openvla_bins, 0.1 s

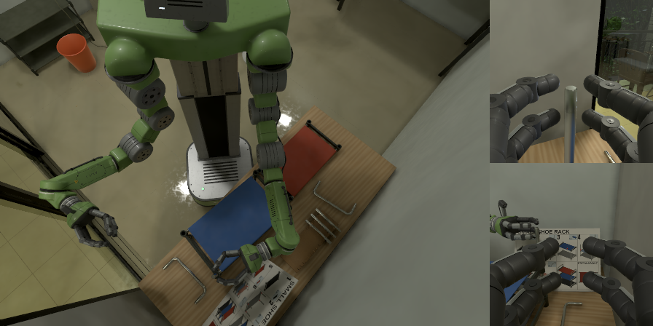R -436 236 866, 79 59 -19, -62 73 -29, 20, tips 18 -18 147, 18 18 147, -18 18 147, -18 -18 147. L -86 364 900, -91 39 -18, -42 -85 31, 21, tips 18 18 147, 18 -19 146, -18 -18 146, -18 18 147. Base. Camera 1303, 3 -35 -94

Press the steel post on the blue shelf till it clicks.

128 128 128 128 128 128 41 128 128 128 128 128 128 128 128 128 128 128 128 124 130 128 128 128 128 41 128 128 128 128 128 128 128 128 128 128 128 128 128 128 128
